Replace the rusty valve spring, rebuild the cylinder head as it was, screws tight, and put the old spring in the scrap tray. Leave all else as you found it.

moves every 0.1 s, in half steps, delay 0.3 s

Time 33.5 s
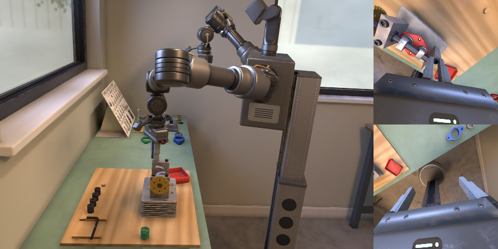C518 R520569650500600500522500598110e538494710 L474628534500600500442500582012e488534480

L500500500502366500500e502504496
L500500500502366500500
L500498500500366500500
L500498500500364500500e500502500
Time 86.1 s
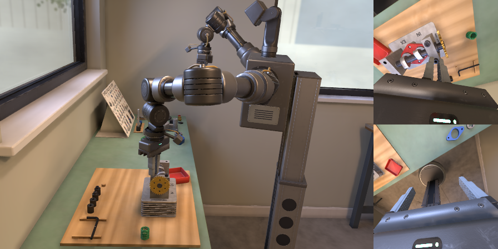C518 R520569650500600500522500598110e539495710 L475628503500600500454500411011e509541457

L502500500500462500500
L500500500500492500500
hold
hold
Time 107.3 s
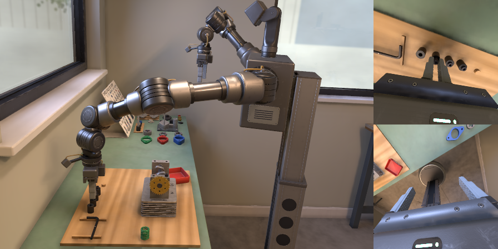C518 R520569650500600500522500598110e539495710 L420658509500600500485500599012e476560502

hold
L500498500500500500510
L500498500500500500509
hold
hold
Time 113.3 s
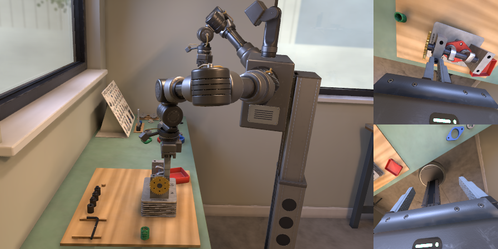C518 R520569650500600500522500598110e539495710 L486628503500600500479500598011e514540453

L502500500500366498500e498498502
L502500500500366498500
L502500500500366500500
L500500502500368500500e500496498
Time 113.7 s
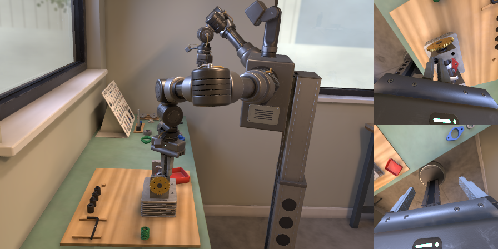C518 R520569650500600500522500598110e539495710 L486628503499600500410500544011e514540453

L500500502500366500500
L500500500502366500500
L500500500502364500500
L500500500500366500500e500500500
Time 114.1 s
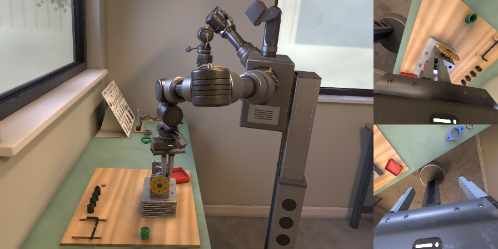C518 R520569650500600500522500598110e539495710 L487628503500600500409500458011e514540453

L500500500500376500500
L500500500500416500500
L500500500500462500500
hold
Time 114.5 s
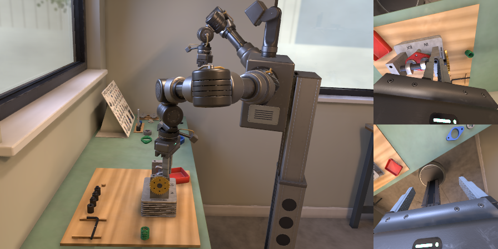C518 R520569650500600500522500598110e539495710 L487628503500600500476500403011e514541453

hold
hold
L500500500500546500511e500494500
L500500500500592500500
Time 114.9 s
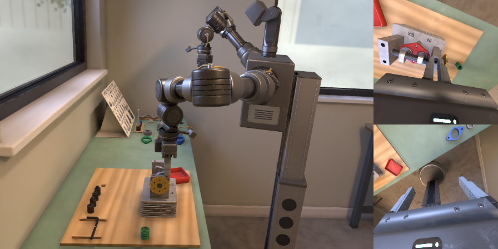C518 R520569650500600500522500598110e539495710 L487628503500600500514500401011e514541453

L500500500500622500500
L500500500500624500500
L500500500500626500500e500500500
L500500500500624500500
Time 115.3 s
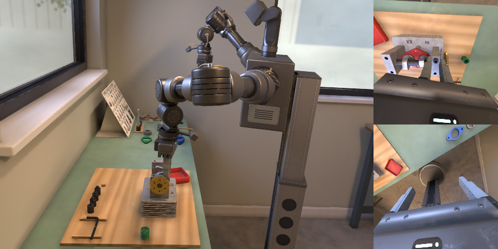C518 R520569650500600500522500598110e539495710 L487628503500600500476500403022e514540453

L500500500500624500500e500494500
L500500500500624500500
L500500500500624502500
L500500500500624502500
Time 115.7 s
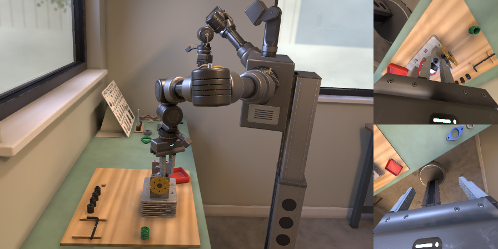C518 R520569650500600500522500598110e539495710 L487628503500600500412500452022e514540453

L502500500500624500500e498496504
L500500500498626500500
L500498500500624500500
L500500500500624500500
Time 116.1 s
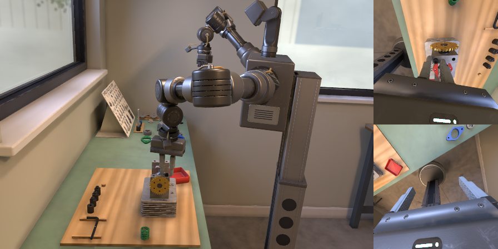C518 R520569650500600500522500598110e539495710 L487628503500600501405500532022e515541453

L500500500500624500500e500498500
L500500500500626502500
L500500500500626502500
L502500500500626500500e500498500
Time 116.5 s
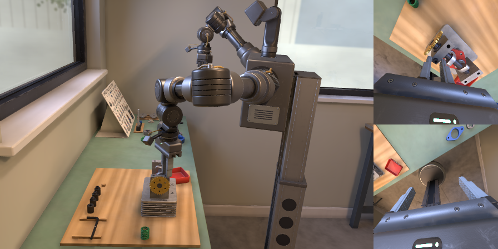C518 R520569650500600500522500598110e539495710 L487628503500600500460500592022e514540453

L502500500500622500500
L500500500500624500500
L500500500500624500500
L500500500500624500500e500496500
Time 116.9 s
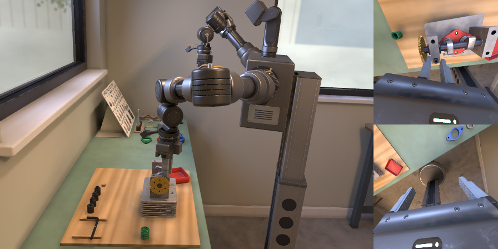C518 R520569650500600500522500598110e539495710 L487628503500600500541500591022e514540453

L500500500500624500500
L500500500500624500500
L500500502500626500500
L500500500500608500478e500496500
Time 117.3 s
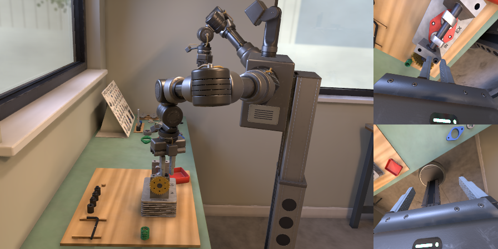C518 R520569650500600500522500598110e539495710 L487629503500600500595500532022e514540453

L500500500500528500500
L500498500500440500500
L502498500500382500500
L502498500500366500500e500498502
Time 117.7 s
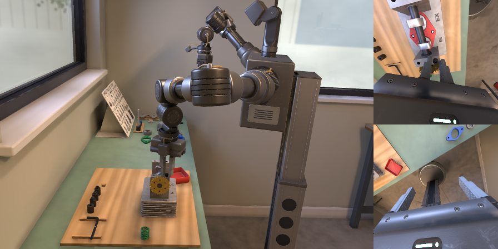C518 R520569650500600500522500598110e539495710 L487629503500600500591500458013e514540453

L500498500500364500500
L500498500500366500500
L500498500500364500500e500500500
L500498500500364500500
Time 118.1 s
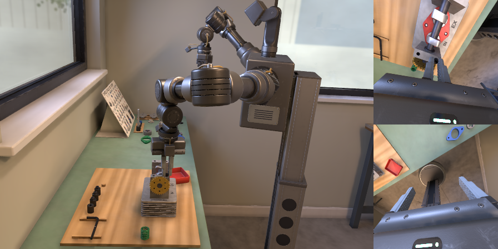C518 R520569650500600500522500598110e539495710 L487629503500600500595500530011e514540453

L500498500500364500500
L500498500500366500500e500498502
L500498500500366500500
L500498500500366500500
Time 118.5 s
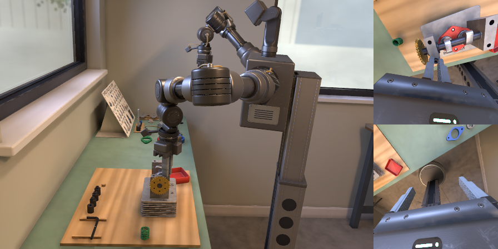C518 R520569650500600500522500598110e539495710 L487628503500600500535500594011e514540453

L500498500500366500500e500498500
L500498500500364500500
L500498500500364500500
L500498500500366500500e500496500
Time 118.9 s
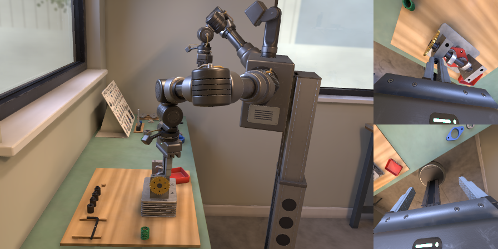C518 R520569650500600500522500598110e539495710 L487628503500600500449500586011e514540453

L500498500500366500500
L500498500500366500500
L500498500500366500500
L500498500500366500500e500498498
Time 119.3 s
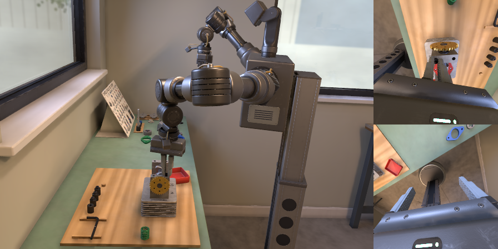C518 R520569650500600500522500598110e539495710 L487628503500600500401500514011e514540453

L502498500500366500500
L502498500500372500500
L502498500502414500500
hold
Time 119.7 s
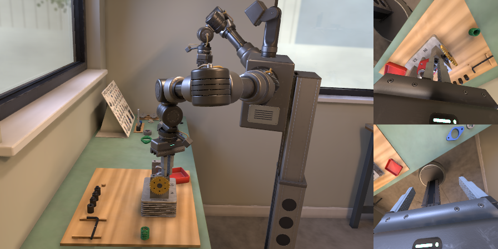C518 R520569650500600500522500598110e539495710 L486628503500600500427500431011e514540453

hold
hold
hold
L502498500500450498500e498492504
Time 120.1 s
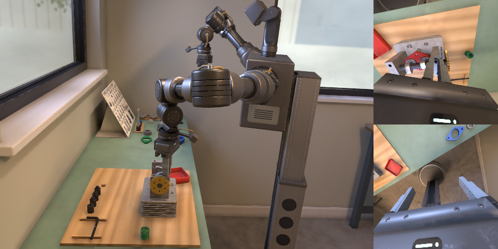C518 R520570650500600500522500598110e539495710 L486628503500600500468500405011e514541453

L502498500500408498500
L502498500500418500500
hold
L502500500500492500500
hold
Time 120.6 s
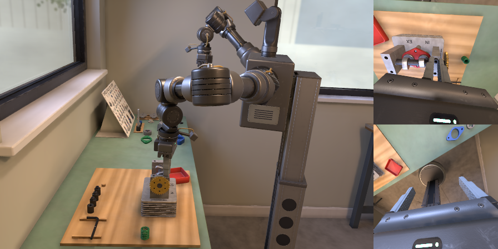C518 R520569650500600500522500598110e539495710 L486628503500600500496500400011e514540453

hold
L502500500500550500510
L502500500500600500500
L502500500500632500500e500496502
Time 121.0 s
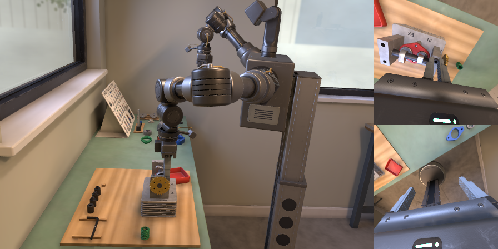C518 R520569650500600500522500598110e539495710 L486628503500600500513500401011e514540453

L500500500500634500500
L498498500500634500500
L500500500500636500500
L500500500500636502500e500496502
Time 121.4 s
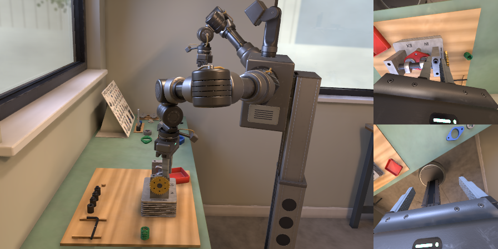C518 R520569650500600500522500598110e539495710 L487628503500600501462500408021e515541453

L500500500500634502500
L500500500500634502500
L502500500498634500500
L500500500498634500500e496498502
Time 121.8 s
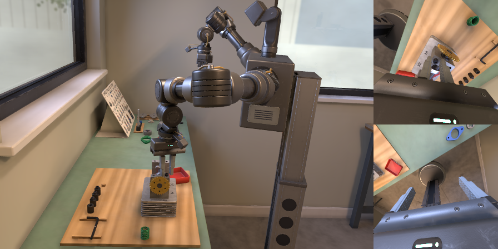C518 R520569650500600500522500598110e539495710 L487629503500600501404500472021e515541453

L500500500500634500500
L500500500500636500500
L500500500500634500500e500498500
L500500500500634502500
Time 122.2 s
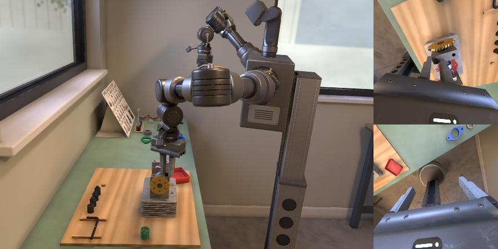C518 R520569650500600500522500598110e539495710 L487628503500600500418500558021e514540453

L500500502500634502500
L502500502500634500500e500498498
L500500500500634500500
L498500500500634500500
